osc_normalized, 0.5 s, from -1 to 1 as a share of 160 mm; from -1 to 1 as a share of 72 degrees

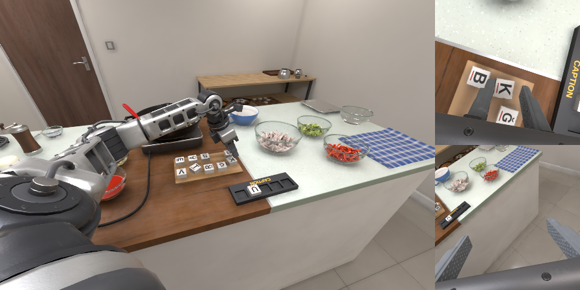R 277 -279 347, 75 34 -57, 38 -92 -4, 110. L 523 375 70, 36 -16 -92, -43 -90 -1, 37. Base. Head 43 33. Camera 105 61 430, 62 57 -54, 68 -73 0

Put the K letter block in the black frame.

[0.000, 0.000, 0.000, 0.000, 0.000, 0.000, -1.00, 0.004, 0.007, -0.035, -0.005, -0.003, 0.014, 0.33, 0.000, 0.000, 0.000, 0.000, 0.000]
